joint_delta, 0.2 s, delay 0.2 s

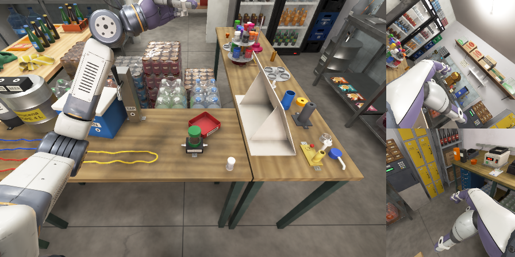R joints 12 144 2 140 -86 97 9, 324 -462 466, 52 -49 -70, -67 -74 1, 96, tips 15 -12 123, 24 105 124, 6 106 125, -10 40 71, -22 38 64. L joints 54 27 -19 95 92 -41 57, 631 89 566, -5 -99 15, -99 3 -17, 96, tips 15 12 123, 24 -105 124, 6 -106 125, -10 -40 66, -22 -39 60. Torso joints 771. Base. Head 10 48. Camera 128 13 661, 67 11 -74, 17 -99 0

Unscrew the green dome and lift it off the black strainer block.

R495476516481517513508481t500513501i500484501m500487500r500500495l501501496 L501506497498504486472483t500489501i500512501m500513500r500500501l501501500 B500500500
